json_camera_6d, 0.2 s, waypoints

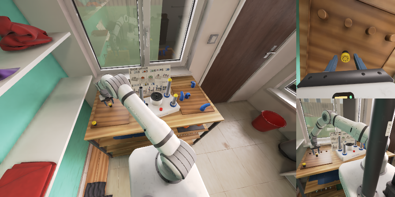R -364 46 937, 0 66 75, 87 -37 33, 51. Base. Head -12 49. Camera 790, 0 -66 -75
{"arm": {"position": [-0.364, 0.046, 0.937], "rotation": [-0.492, -0.658, 0.570, 0.871, -0.369, 0.325], "gripper": 0.051}, "base": [0.000, 0.000, 0.000], "head": [-0.201, 0.852]}

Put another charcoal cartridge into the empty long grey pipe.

{"arm": {"position": [-0.364, 0.049, 0.939], "rotation": [-0.492, -0.658, 0.570, 0.871, -0.369, 0.325], "gripper": 0.051}, "base": [0.000, 0.000, 0.000], "head": [-0.200, 0.851]}
